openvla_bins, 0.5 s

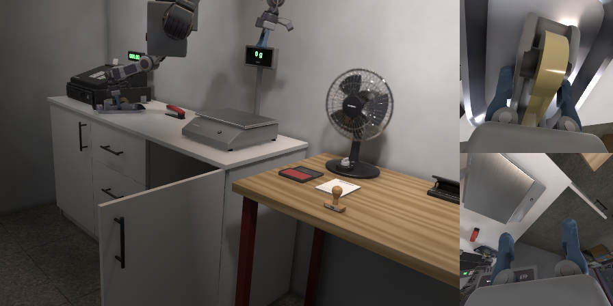R 124 -424 1597, -29 92 26, 12 30 -95, 72. L -631 -268 2291, 10 93 36, 39 30 -87, 64. Base. Camera 866, 6 -95 -29

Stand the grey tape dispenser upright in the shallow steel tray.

128 128 128 128 128 128 255 128 130 127 128 128 128 255 128 128 128
